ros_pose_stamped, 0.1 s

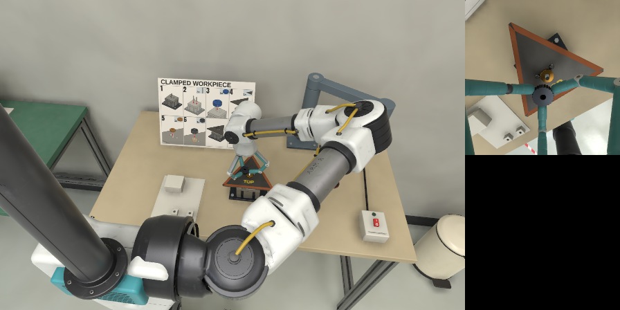R 522 -179 114, 0 0 -100, -91 -42 0, 29, tips 0 -21 167, 19 11 168, -18 10 167. Base. Camera -166 -232 1016, 65 9 -75, 13 -99 -1
pose: {position: {x: 0.5221, y: -0.1793, z: 0.1142}, orientation: {x: -0.842, y: 0.539, z: 0.001, w: 0.000}}
gripper: {position: 0.0295}
thumb: {thumb_x: 0.0000, thumb_y: -0.0206, thumb_z: 0.1672}
index: {index_x: 0.0191, index_y: 0.0112, index_z: 0.1675}
middle: {middle_x: -0.0180, middle_y: 0.0100, middle_z: 0.1670}
base: {forward: 0.0000, left: 0.0000, turn_left: 0.000}

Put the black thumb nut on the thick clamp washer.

pose: {position: {x: 0.5330, y: -0.1983, z: 0.1089}, orientation: {x: -0.923, y: 0.385, z: -0.002, w: -0.001}}
gripper: {position: 0.0145}
thumb: {thumb_x: 0.0000, thumb_y: -0.0170, thumb_z: 0.1655}
index: {index_x: 0.0146, index_y: 0.0081, index_z: 0.1656}
middle: {middle_x: -0.0139, middle_y: 0.0074, middle_z: 0.1650}
base: {forward: 0.0000, left: -0.0001, turn_left: 0.000}
